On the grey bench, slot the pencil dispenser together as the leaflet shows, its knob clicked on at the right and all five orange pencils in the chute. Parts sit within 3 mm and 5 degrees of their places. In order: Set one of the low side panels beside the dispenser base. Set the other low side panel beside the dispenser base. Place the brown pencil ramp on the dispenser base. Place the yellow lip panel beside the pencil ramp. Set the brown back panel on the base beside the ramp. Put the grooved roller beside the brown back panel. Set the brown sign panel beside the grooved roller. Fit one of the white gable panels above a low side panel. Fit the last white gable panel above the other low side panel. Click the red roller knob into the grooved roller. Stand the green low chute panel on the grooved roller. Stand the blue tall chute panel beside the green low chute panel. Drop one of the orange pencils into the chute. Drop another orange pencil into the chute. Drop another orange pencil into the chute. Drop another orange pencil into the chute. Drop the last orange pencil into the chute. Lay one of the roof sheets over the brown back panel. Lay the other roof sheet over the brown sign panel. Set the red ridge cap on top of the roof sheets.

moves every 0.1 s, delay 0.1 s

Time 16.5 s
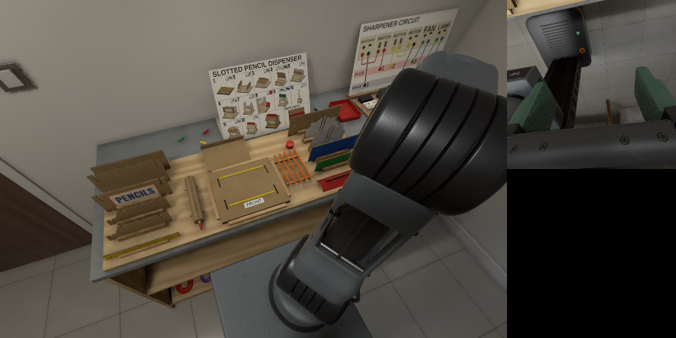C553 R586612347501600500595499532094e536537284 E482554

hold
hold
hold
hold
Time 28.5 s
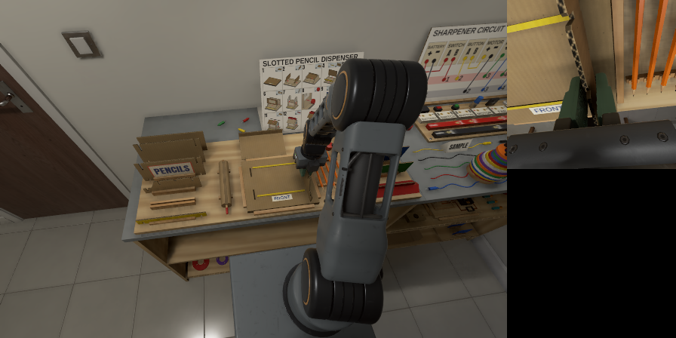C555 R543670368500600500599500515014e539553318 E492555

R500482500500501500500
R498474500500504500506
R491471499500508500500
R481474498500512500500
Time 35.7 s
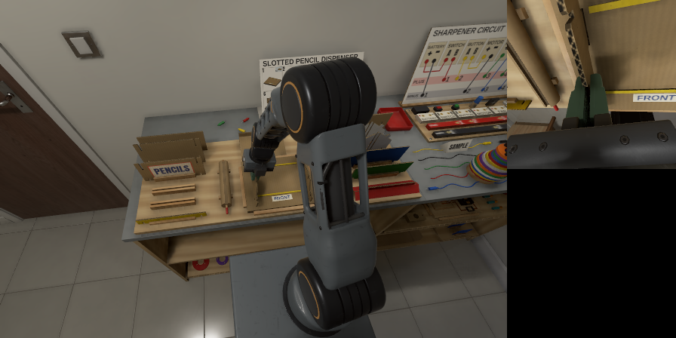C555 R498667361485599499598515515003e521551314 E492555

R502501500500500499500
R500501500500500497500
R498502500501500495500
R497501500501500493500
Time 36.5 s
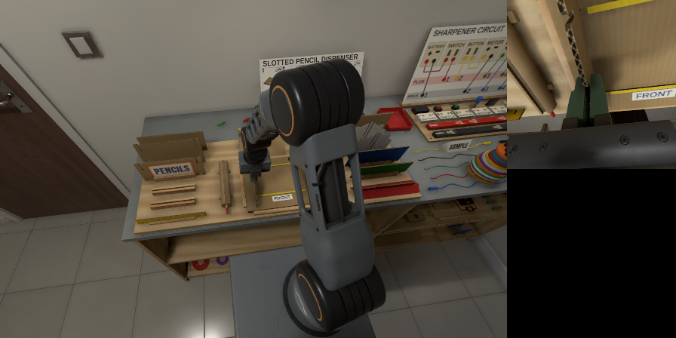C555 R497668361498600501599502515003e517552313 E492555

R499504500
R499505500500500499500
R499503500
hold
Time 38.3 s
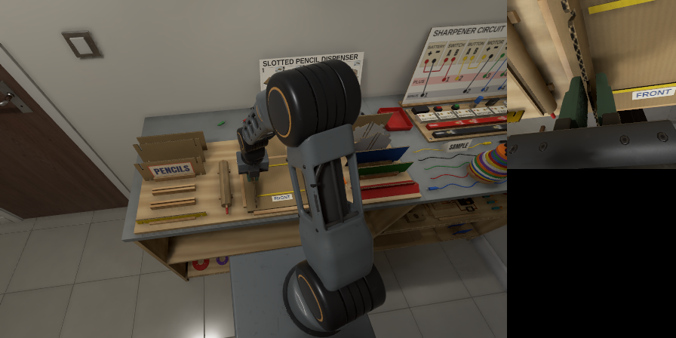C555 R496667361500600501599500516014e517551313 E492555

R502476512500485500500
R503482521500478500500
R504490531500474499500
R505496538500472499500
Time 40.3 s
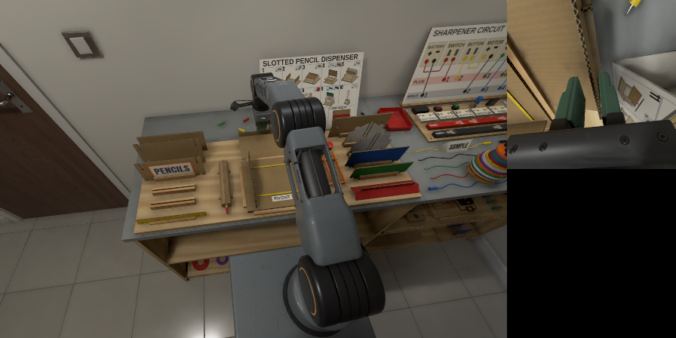C555 R504666419500600501485499599020e520587341 E492555

R500502500
R500506499
R500511499
R500516500
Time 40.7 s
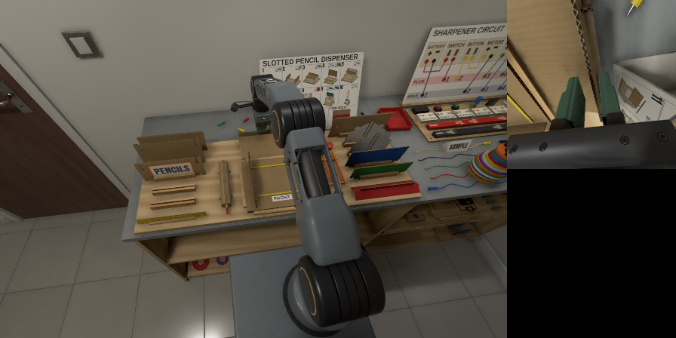C555 R504668418500600501486499599020e520587341 E492555

R501516500500500500480
R501512500
R500507500
hold
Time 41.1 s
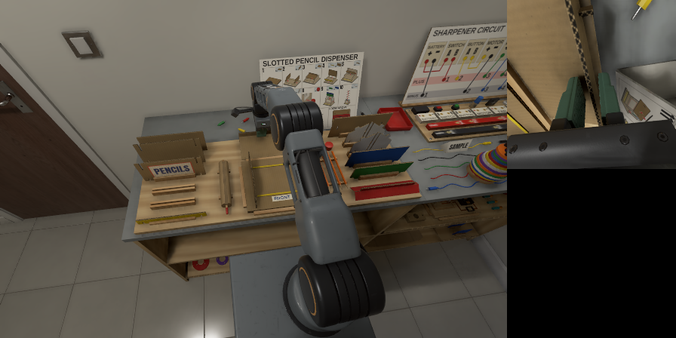C555 R504674418500600501486499599015e520590342 E492555

hold
R500500499
hold
hold
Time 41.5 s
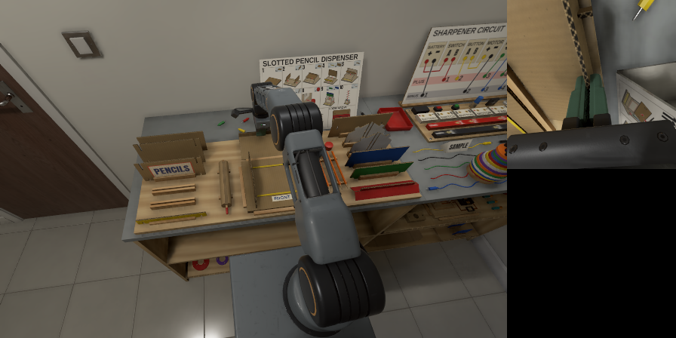C555 R504674418500600501486499599003e520591342 E492555

hold
R500495500
R500488500
R500476500
R500464500
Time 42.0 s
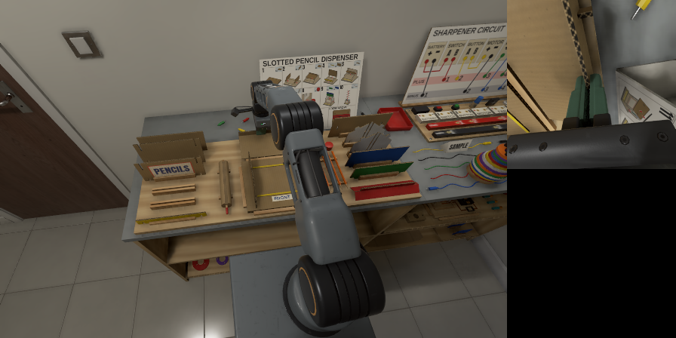C555 R504672418500600501486499599003e520589342 E492555

R501452498
R502448494
R506456483
R510468471
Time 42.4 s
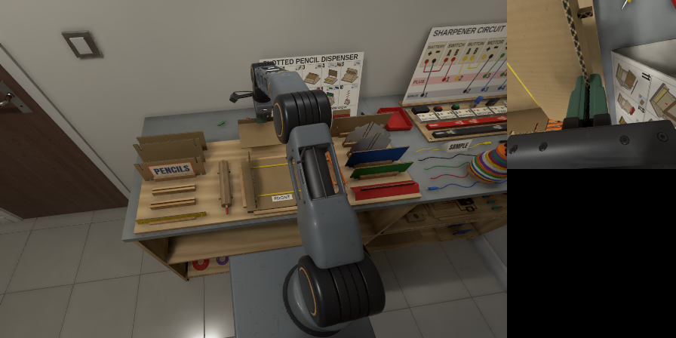C555 R505653417500600501486499599003e521578338 E492555

R514482456
R517494446
R518504443
R518510445
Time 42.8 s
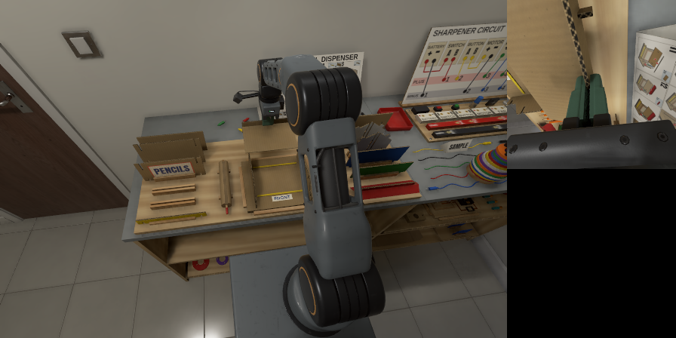C555 R510644399500600502486498599003e525559324 E492555

R515515453
R511517465
R507515478
R503510490
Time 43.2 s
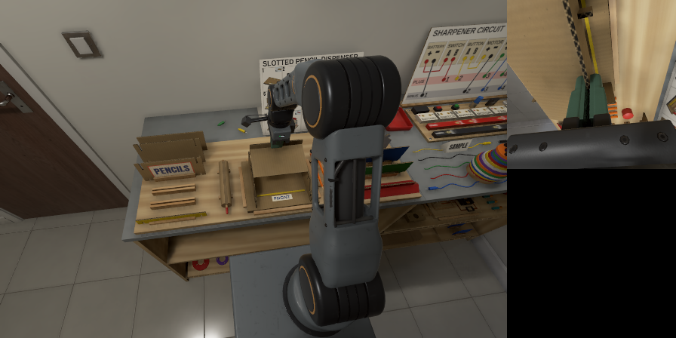C555 R517650379500600501485499599003e528549313 E492555

R501505497
hold
hold
hold
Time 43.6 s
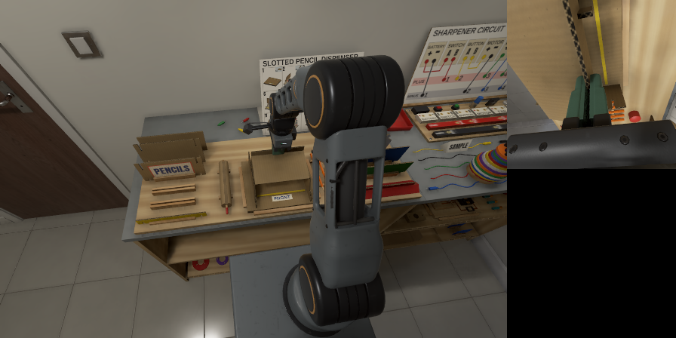C555 R518653377500600501485499599003e528549313 E492555

R500501500
R501503500
R501504500500500499500
R501504500
R500504500
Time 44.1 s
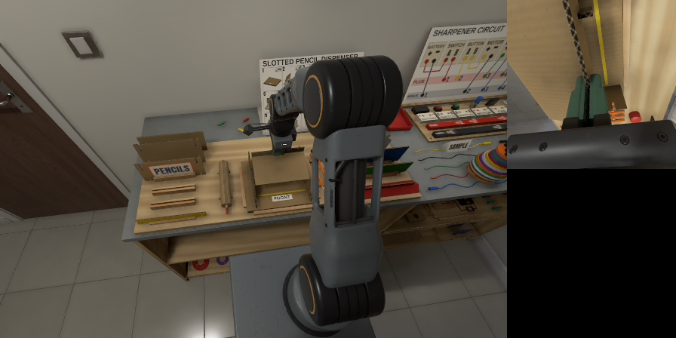C555 R518654376501600501485499599003e528549313 E492555

R500505500
R500505500
R500504500
R500503500
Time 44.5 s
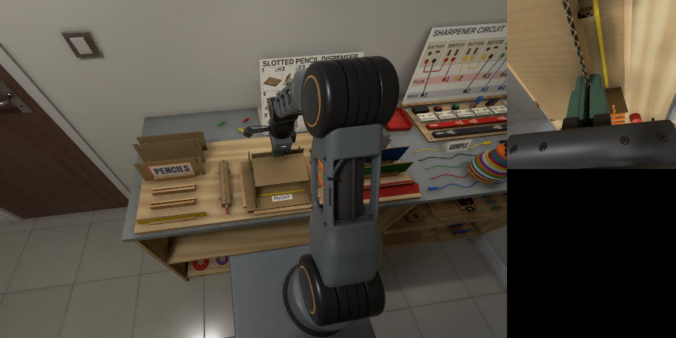C555 R518656376501600501485499599003e528550314 E492555

hold
hold
hold
R500503500
R500507500
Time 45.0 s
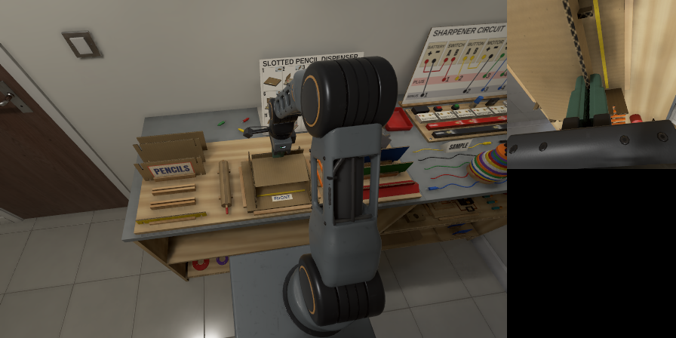C555 R518657377501600501485499599003e527551315 E492555

R500514500
R500519500
R500521500
R500520500
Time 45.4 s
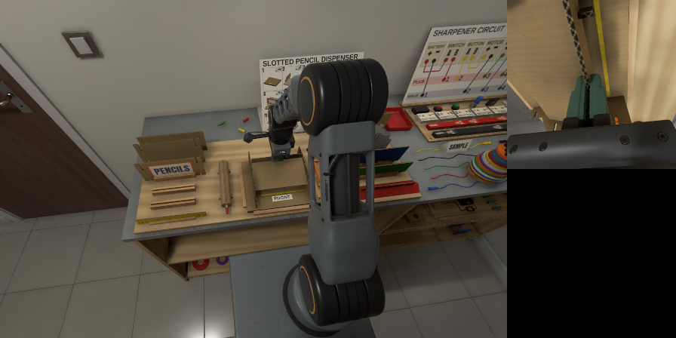C555 R518664377501600501485499599003e527553318 E492555

R500516500
R500512500
R500507500
R501503500500500500511
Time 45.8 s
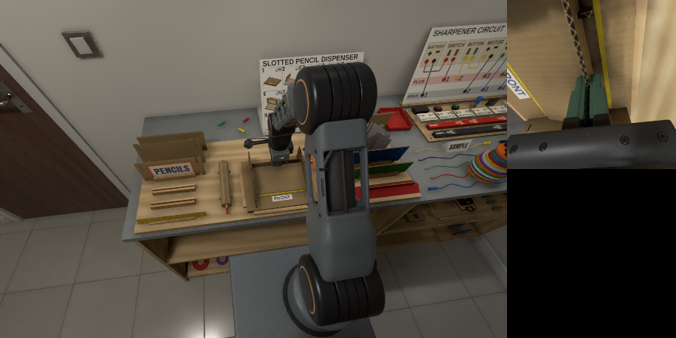C555 R518670377501600501485499599003e526557322 E492555

R501501500
R500501500
R500501500
hold
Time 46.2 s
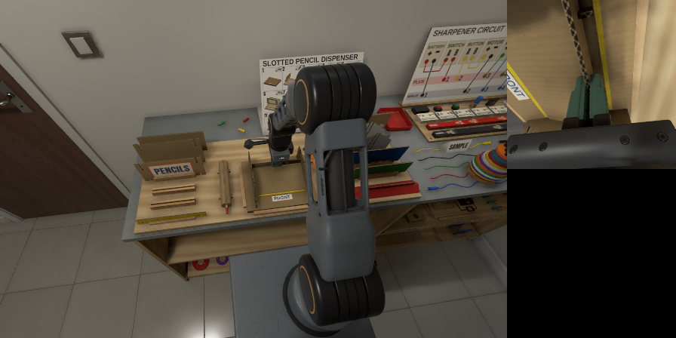C555 R518671377500600501485499599006e526557323 E492555

hold
hold
hold
R500496500
R499491499500500500506
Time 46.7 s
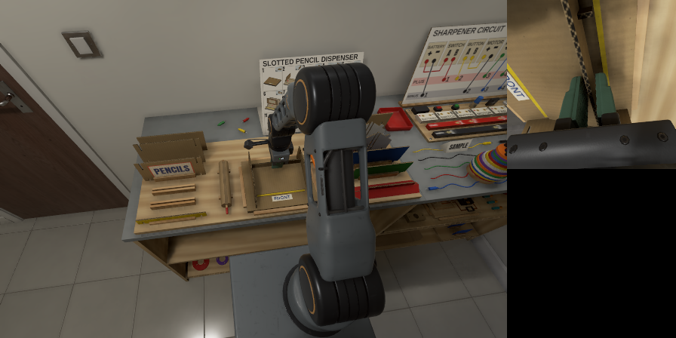C555 R518671377501600501485499599014e526557323 E492555

R493483496
R486477493
R475476486
R465480480
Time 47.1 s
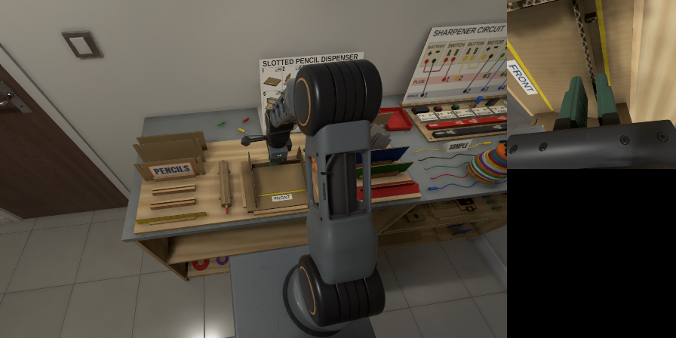C555 R515664375501600501485499599019e525553318 E492555

R456486476
R452493474
R449498473
R449500473500500501500
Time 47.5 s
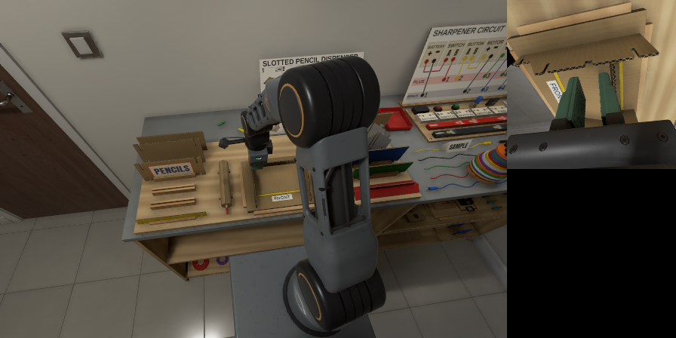C555 R497658365501600501485499599020e519548309 E492555

R449500472
R449500472
R450501473
R450503473
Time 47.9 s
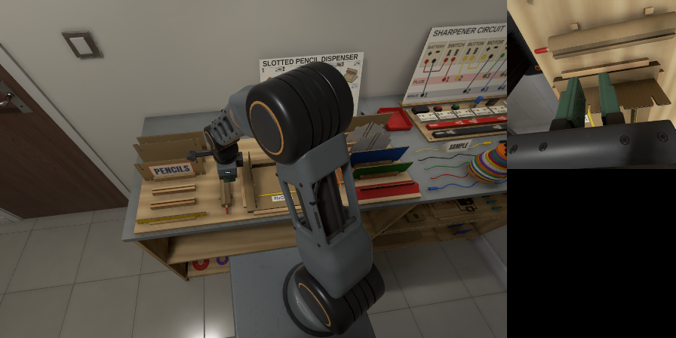C555 R475658353501600502485499599020e509548304 E492555

R450507473
R451512474
R452518474
R454522475
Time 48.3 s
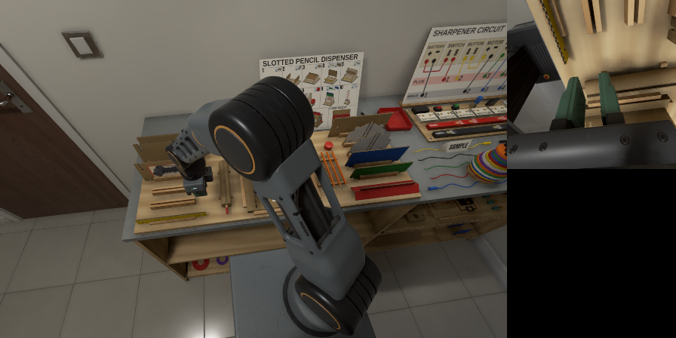C555 R453660341501600502485499599020e498552301 E492555

R458523477
R462521480
R472515486
R483510491
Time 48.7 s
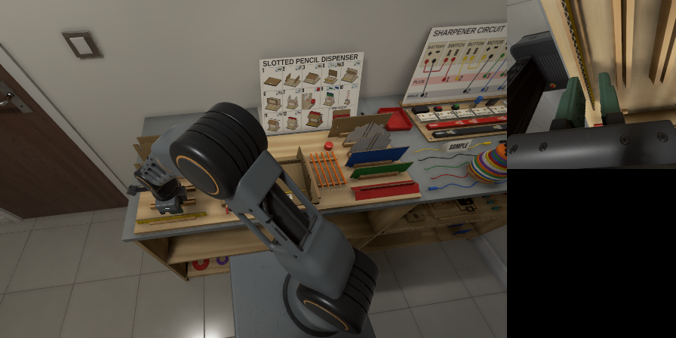C555 R435669330501600501486499599020e486560299 E492555

R492505496
hold
hold
hold
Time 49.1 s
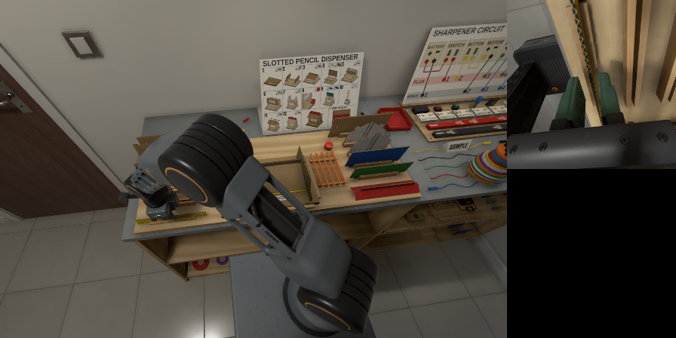C555 R430672328500600501485499599020e482563298 E492555

R500504500
R500509500
R499514500
R499516499501500500480
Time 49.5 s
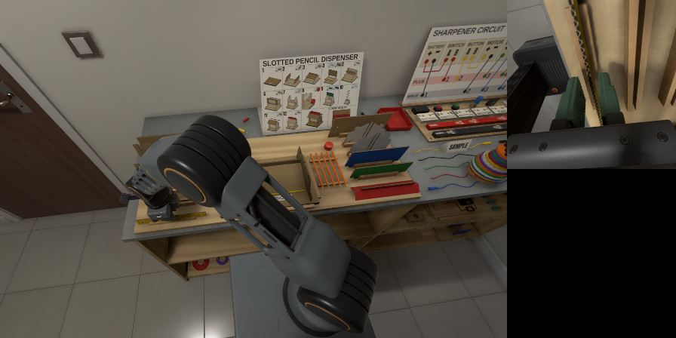C555 R430675328500600501485499599020e482564299 E492555

R500514499
R501510500
hold
hold
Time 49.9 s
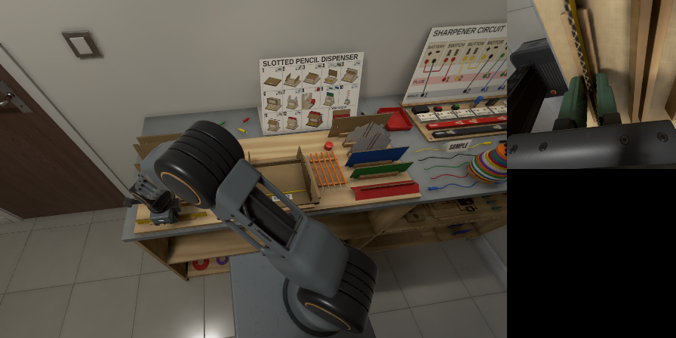C555 R430680328500600502485498599011e479568300 E492555

hold
R500500500
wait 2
R500495500
R500489500
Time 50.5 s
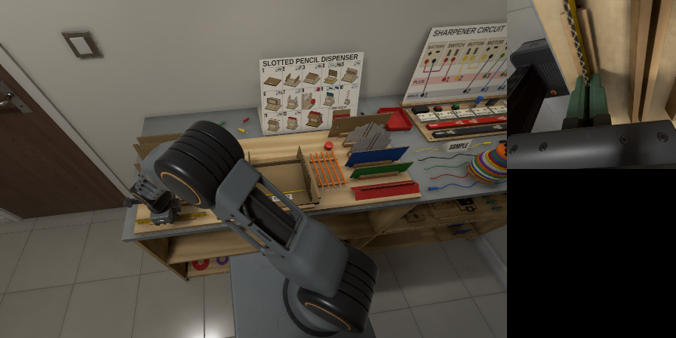C555 R430680328500600502485498599003e479568300 E492555

R502479500
R506471501
R516470503
R528475504499500500500
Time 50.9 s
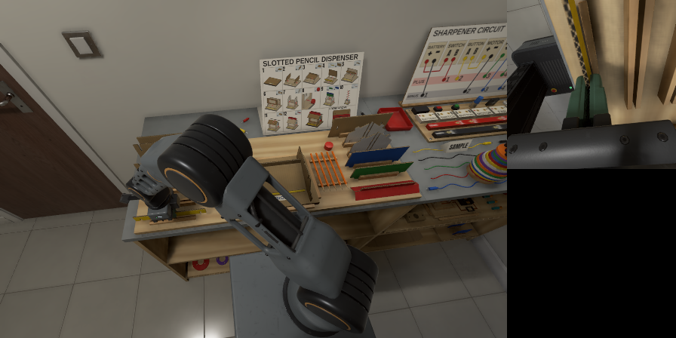C555 R431671328500600502485498599003e483562298 E492555

R542484507
R552493509
R558498509
R559500509
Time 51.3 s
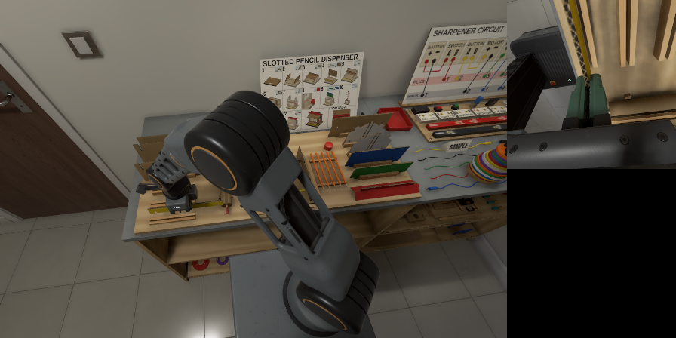C555 R448664331499600501485499599003e495553297 E492555

R559500509
R559500509
R560500510
R559500510
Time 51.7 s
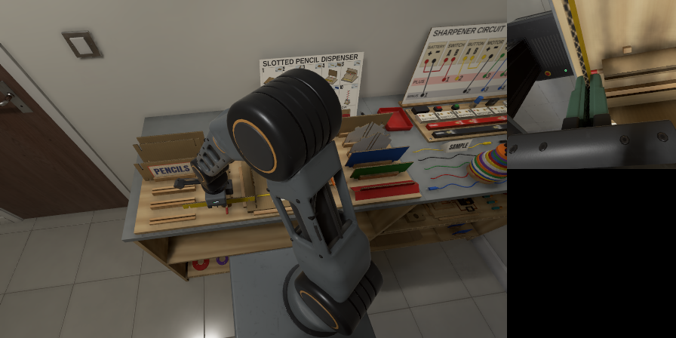C555 R474664335499600501485499599003e508546298 E492555

R558501509
R559501509
R559502510
R556503510
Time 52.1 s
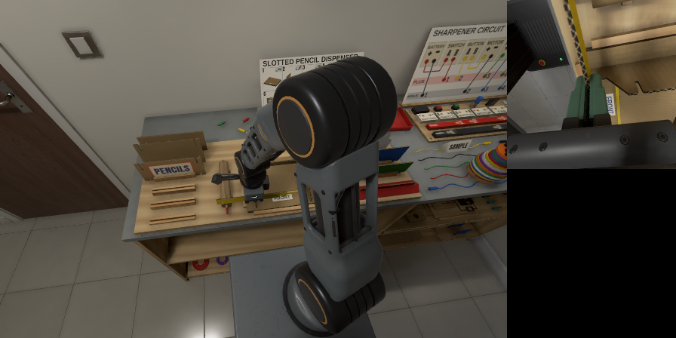C555 R499665339499600501485499599003e520543299 E492555

R548505508
R537506506
R523506504
R510506502
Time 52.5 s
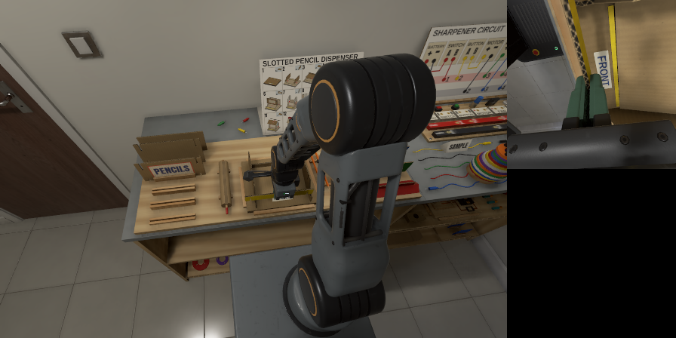C555 R520666342499600501485499599003e528543302 E492555

R503504501
R501501501
hold
hold
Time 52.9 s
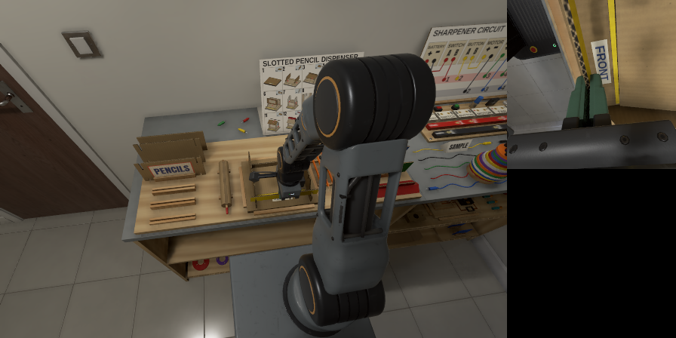C555 R523668343500600501485499599003e529544304 E492555

hold
R500502500
R501503500
R501504500499500499500
R500505500
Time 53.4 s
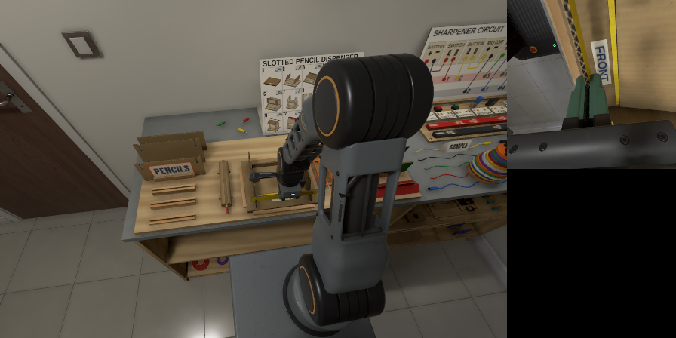C555 R523669343500600501485499599003e529544304 E492555

R500505501
R500505501
R500505500
R500505500
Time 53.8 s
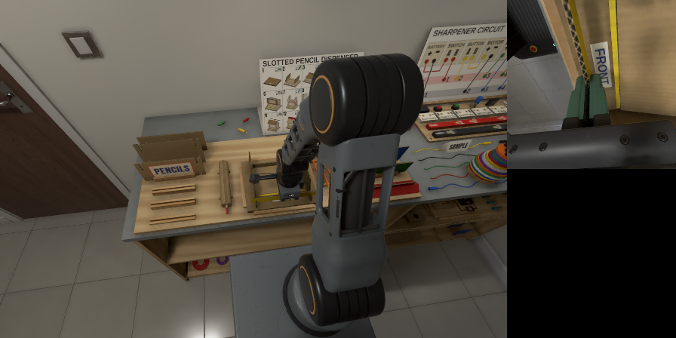C555 R523671343501600500485500599003e528545307 E492555

R500505500
R500505500
R500505500
R500505500
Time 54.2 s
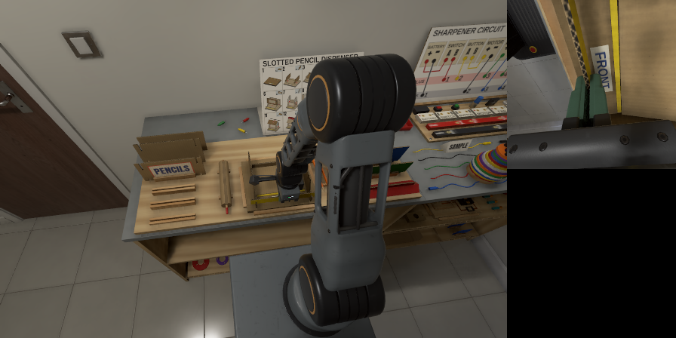C555 R523673343501600501485500599003e528547309 E492555

R500505500
R500505499
R500505499
R500504500
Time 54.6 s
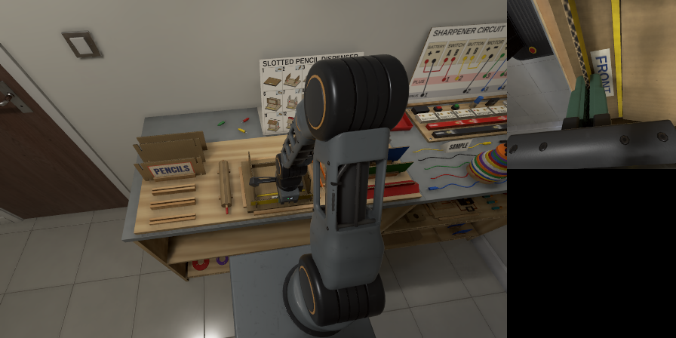C555 R523676343501600501485500599003e528548311 E492555

R500502500
hold
hold
hold
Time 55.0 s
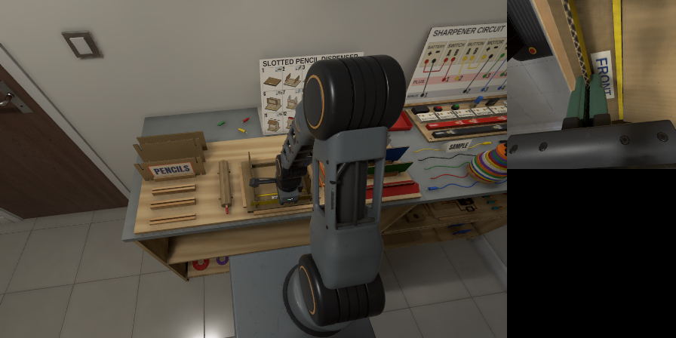C555 R523676343501600500485500599003e528549312 E492555

R500501500500500500511
hold
hold
hold
hold
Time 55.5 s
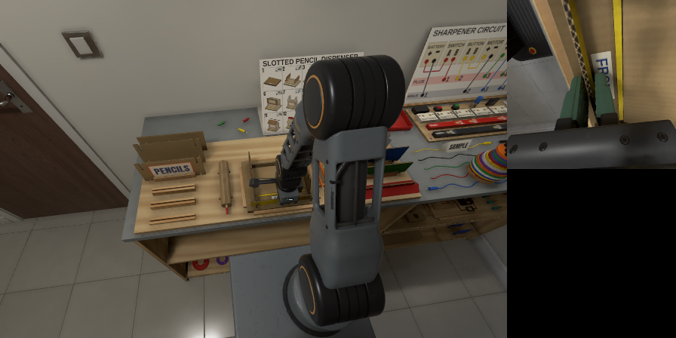C555 R523677343501600500485500599014e528549312 E492555

hold
R500498500
R500494500
R498489501500500500506
R491481504
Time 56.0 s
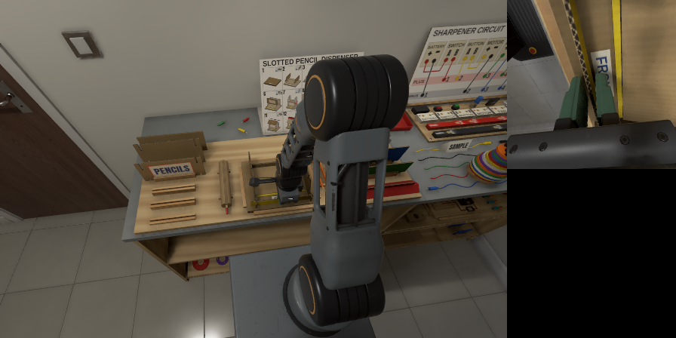C555 R523675343501600500485500599014e528548311 E492555

R482474508500500501500
R473469511500500503500
R465467515500500504500
R460467517499500504500
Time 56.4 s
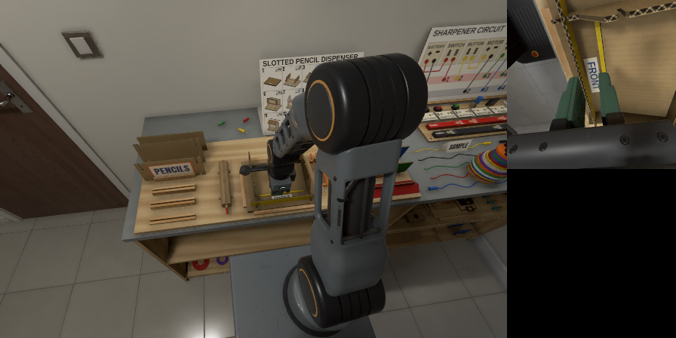C555 R513663347498600501485499599020e527543303 E492555

R457467518499500504500
R455469519499500504500
R454476519499500504500
R451484521499500504500
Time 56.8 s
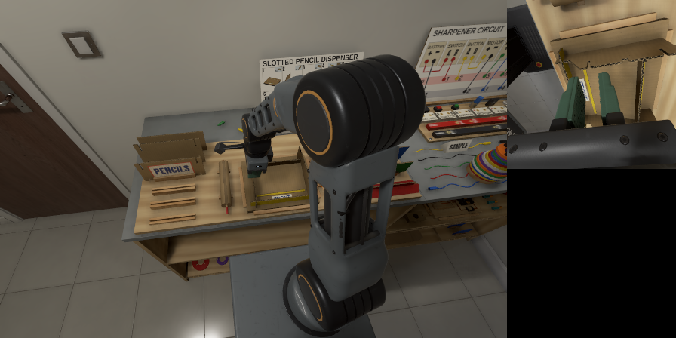C555 R494649354493600500485499599020e523542298 E492555

R449491522500500504500
R448496522500500504500
R447499522500500505500
R446500523499500505500
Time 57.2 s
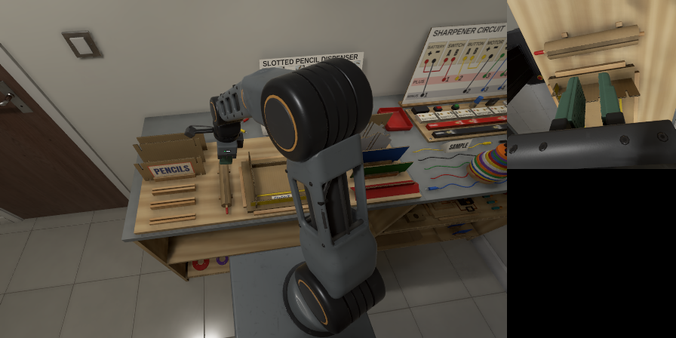C555 R472645363487599499485499599020e515546304 E492555

R447501523499500504500
R447501523500500504500
R446501523500500505500
R447500522500500505500
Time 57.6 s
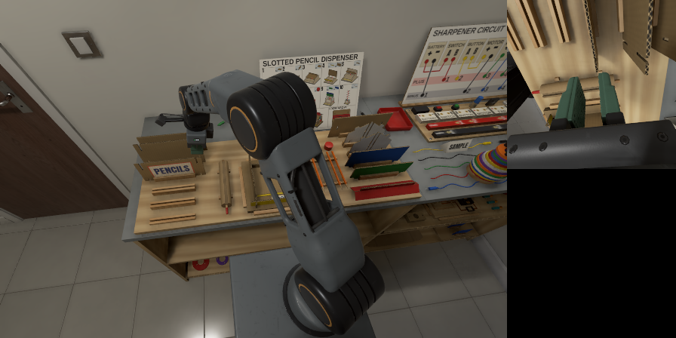C555 R449645373482598498485500599020e504557313 E492555

R448500523500501504500
R452501521500501504500
R460501517
R472501512500500503500
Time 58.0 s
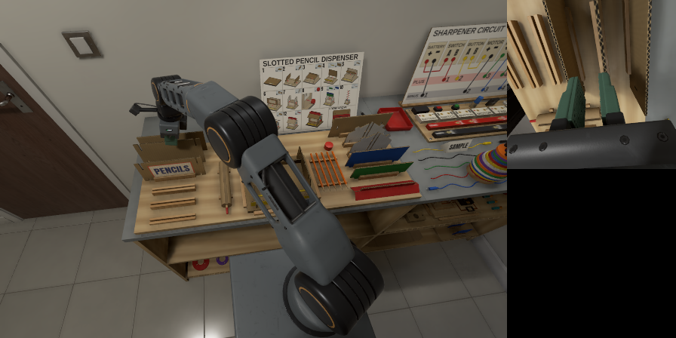C555 R427644382477597497486500599020e492572320 E492555

R484501508
R493501504
hold
hold
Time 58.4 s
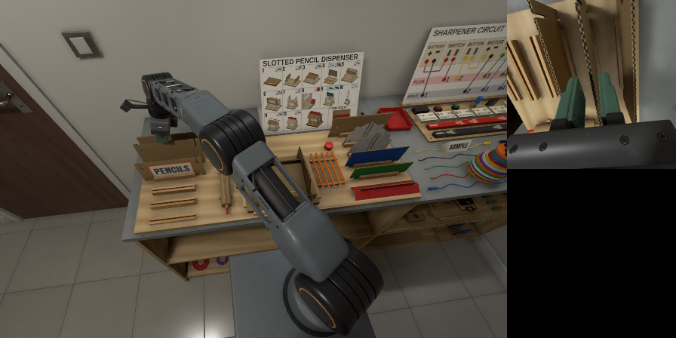C555 R421644384475597497486500599020e488582323 E492555

hold
R501503501
R501508500
R501514499
R500517499
